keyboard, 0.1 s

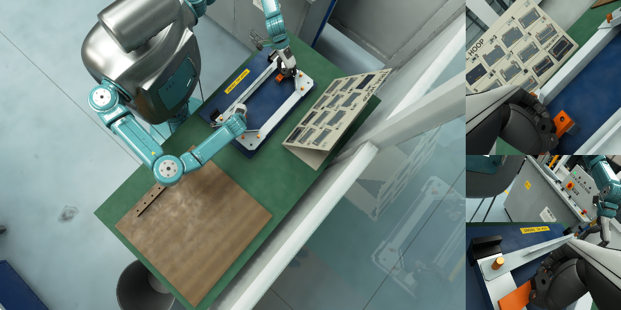R 26 1126 425, 0 100 -1, 31 1 95, 27, tips 14 26 124, 22 68 125, 4 69 125. L 233 1124 653, 0 100 1, -70 -1 71, 25, tips 16 -27 124, 22 -66 125, 4 -69 125. Base. Camera 1201, 0 97 23, 100 0 0

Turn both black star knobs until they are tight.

R> w1 e8 x15 L> e8 x15
